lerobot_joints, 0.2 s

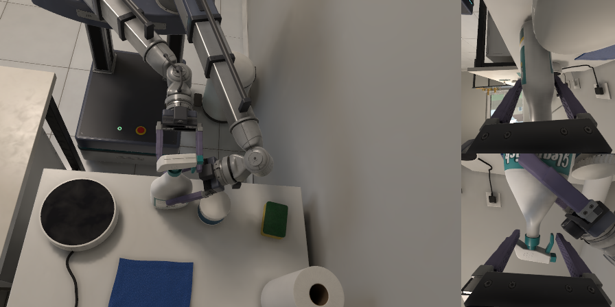R joints -41 79 82 -84 -37 85, 712 214 207, 100 7 -6, -7 100 0, 77. L joints 20 116 163 58 -99 -95, 723 199 96, 14 -84 -53, 99 16 0, 66. Torso joints 533. Camera 1028 185 914, -45 18 -88, 0 98 20
{"right_j1.pos": -40.8, "right_j2.pos": 78.7, "right_j3.pos": 82.1, "right_j4.pos": -84.0, "right_j5.pos": -36.9, "right_j6.pos": 85.4, "right_grip.pos": 97, "left_j1.pos": 19.5, "left_j2.pos": 115.9, "left_j3.pos": 163.2, "left_j4.pos": 57.6, "left_j5.pos": -98.7, "left_j6.pos": -95.4, "left_grip.pos": 83, "t1.pos": 533.4}

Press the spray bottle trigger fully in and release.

{"right_j1.pos": -43.1, "right_j2.pos": 64.6, "right_j3.pos": 67.9, "right_j4.pos": -84.4, "right_j5.pos": -39.2, "right_j6.pos": 85.9, "right_grip.pos": 98, "left_j1.pos": 19.5, "left_j2.pos": 115.7, "left_j3.pos": 163.0, "left_j4.pos": 57.5, "left_j5.pos": -98.7, "left_j6.pos": -95.5, "left_grip.pos": 100, "t1.pos": 533.3}
